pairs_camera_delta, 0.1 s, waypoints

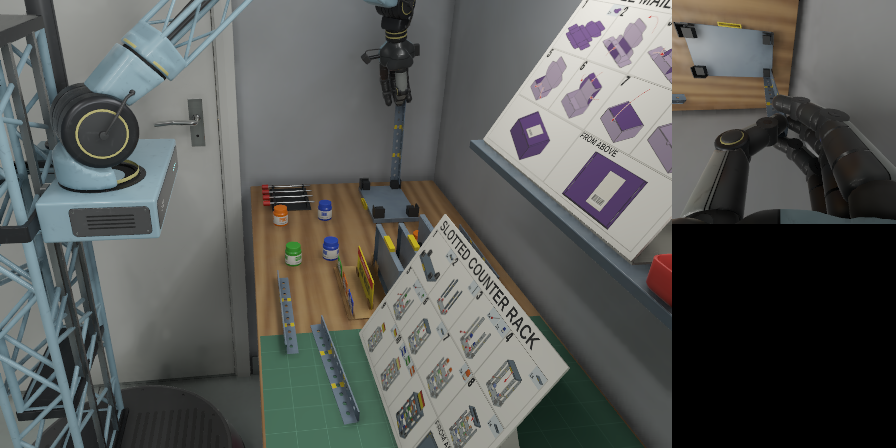R 183 -373 1638, 10 77 63, -18 -61 77, 0, tips 0 -7 175, 30 -6 173, 0 12 179, -30 -6 173. Base. Camera 1509, 3 -89 -45

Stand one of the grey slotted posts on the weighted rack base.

position x=-1 y=+0 z=+0 rotation rx=+0.0 ry=+0.2 rz=+0.1 thumb thumb_x=+0 thumb_y=+14 thumb_z=-6 index index_x=+0 index_y=+1 index_z=+0 middle middle_x=+0 middle_y=-27 middle_z=-14 ring ring_x=+0 ring_y=+2 ring_z=+0 | base forward=+1 left=+0 turn_left=+0.0
